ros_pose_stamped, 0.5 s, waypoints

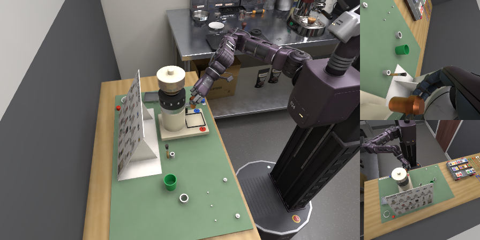R 511 -150 1042, 51 -27 -82, 48 88 0, 26, tips 13 20 104, 21 58 105, 5 59 105, -9 36 47, -19 36 43. Base. Camera 684 538 1665, -11 -68 -73, -98 18 -2
pose: {position: {x: 0.5111, y: -0.1499, z: 1.0418}, orientation: {x: 0.236, y: 0.924, z: -0.072, w: 0.292}}
gripper: {position: 0.0263}
thumb: {thumb_x: 0.0126, thumb_y: 0.0197, thumb_z: 0.1043}
index: {index_x: 0.0205, index_y: 0.0580, index_z: 0.1051}
middle: {middle_x: 0.0051, middle_y: 0.0592, middle_z: 0.1051}
ring: {ring_x: -0.0089, ring_y: 0.0359, ring_z: 0.0467}
little: {little_x: -0.0186, little_y: 0.0356, little_z: 0.0426}
base: {forward: 0.0000, left: 0.0000, turn_left: 0.000}

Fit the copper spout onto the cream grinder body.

pose: {position: {x: 0.5035, y: -0.2118, z: 1.0264}, orientation: {x: 0.250, y: 0.921, z: -0.076, w: 0.289}}
gripper: {position: 0.0118}
thumb: {thumb_x: 0.0139, thumb_y: 0.0371, thumb_z: 0.0992}
index: {index_x: 0.0189, index_y: 0.0488, index_z: 0.1034}
middle: {middle_x: 0.0054, middle_y: 0.0498, middle_z: 0.1023}
ring: {ring_x: -0.0091, ring_y: 0.0361, ring_z: 0.0464}
little: {little_x: -0.0182, little_y: 0.0356, little_z: 0.0426}
base: {forward: -0.0004, left: -0.0003, turn_left: -0.001}
